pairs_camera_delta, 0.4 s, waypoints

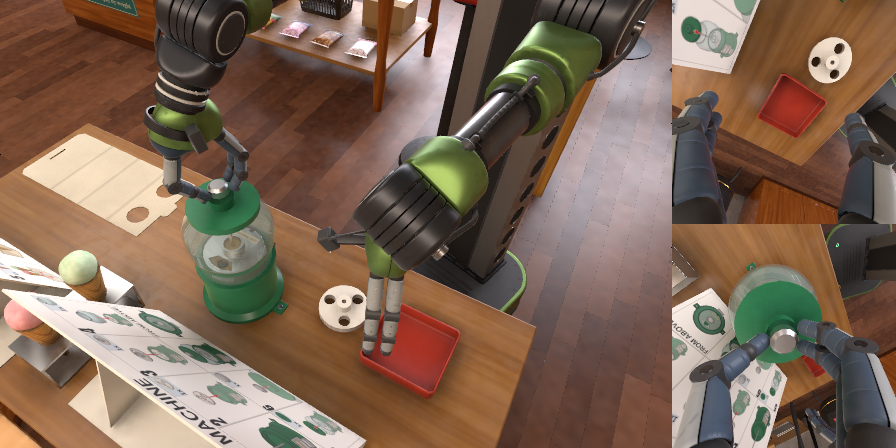R -171 -55 663, 14 59 80, 81 -53 25, 28, tips 0 -23 145, 12 22 147, -12 21 146. L 58 98 632, -5 69 72, 8 -71 70, 126, tips 0 75 145, 12 -74 147, -12 -74 147. Base. Camera 1502, 0 -67 -75

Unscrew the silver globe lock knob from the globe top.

R: position x=-1 y=-1 z=+2 rotation rx=+0.0 ry=+42.0 rz=+47.3 grip=+9 thumb thumb_x=+0 thumb_y=-4 thumb_z=+0 index index_x=+0 index_y=+4 index_z=+0 middle middle_x=+0 middle_y=+5 middle_z=+0 | L: position x=+0 y=+0 z=+0 | base forward=+0 left=+0 turn_left=+0.0
